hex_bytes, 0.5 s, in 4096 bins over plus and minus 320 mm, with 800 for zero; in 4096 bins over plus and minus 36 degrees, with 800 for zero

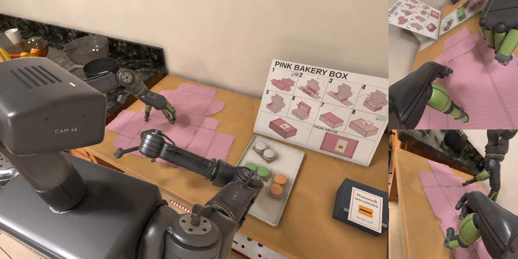R -212 668 587, -6 98 18, -28 -19 94, 29, tips 16 17 107, 16 78 107, 6 44 74, -10 40 66, -21 39 60. L -192 652 745, 0 100 0, -98 0 18, 96, tips 15 12 123, 21 -106 124, 4 -106 125, -13 -107 122, -28 -104 102. Base. Camera 714, -5 69 72, 100 7 0

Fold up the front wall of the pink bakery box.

810808819800800800B298008008008008008008008008008008008008008008007F280E8188057FF83A000800800800800800800800800800800800800800800800800800800
